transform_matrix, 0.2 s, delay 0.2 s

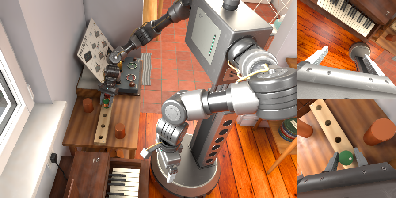R 571 -201 816, 31 39 -87, 79 -61 0, 48. L 450 445 1168, 0 0 -100, 0 -100 0, 110. Base. Camera 670 821 1941, -24 -65 -73, -96 28 6
right matrix: 0.531 0.790 0.307 0.571 0.685 -0.614 0.392 -0.201 0.498 0.002 -0.867 0.816; gripper: 0.048
left matrix: 1.000 0.000 0.000 0.450 0.000 -1.000 0.000 0.445 0.000 0.000 -1.000 1.168; gripper: 0.110
base: 0.000 0.000 0.000

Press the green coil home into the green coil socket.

right matrix: 0.532 0.789 0.308 0.571 0.686 -0.615 0.390 -0.201 0.497 0.004 -0.868 0.814; gripper: 0.023
